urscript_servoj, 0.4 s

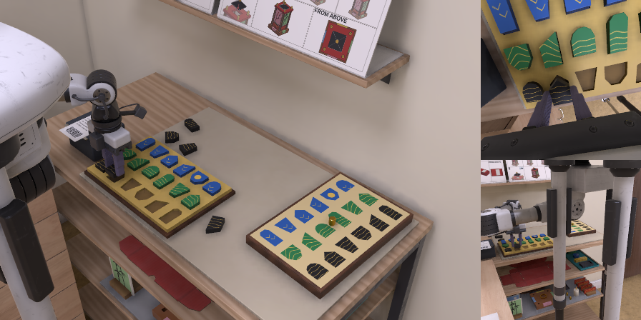R joints -86 88 95 132 -85 -88 146, 574 121 863, 0 0 -100, -21 -98 0, 33. Torso joints 639. Base. Camera -192 -720 1722, 68 42 -61, 53 -85 1
servoj([-1.5027, 1.5289, 1.6540, 2.3052, -1.4835, -1.5379, 2.5481])
rq_move(179)
set_torso([0.639])
set_base([0.000, 0.000, 0.0000])

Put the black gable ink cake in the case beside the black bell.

servoj([-1.5029, 1.5238, 1.6635, 2.3035, -1.4730, -1.5343, 2.5454])
rq_move(193)
